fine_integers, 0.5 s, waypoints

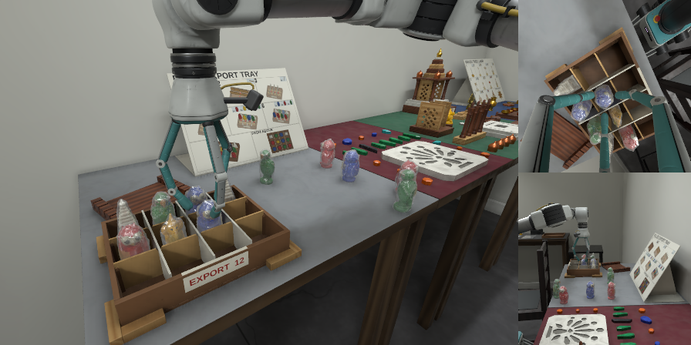R 580 65 86, 0 1 -100, -45 89 0, 47, tips 0 -30 199, 25 15 199, -26 15 200. Base. Camera 211 219 320, 74 -53 -41, -58 -81 -1
58032,6512,8650,-7276,30507,73,4702,0,-2959,19897,2543,1543,19933,-2635,1513,19970,0,0,0

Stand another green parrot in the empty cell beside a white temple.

62840,-1406,16147,-516,31334,80,4863,0,-2977,19893,2686,1565,19933,-2669,1528,19964,-24,-42,-7
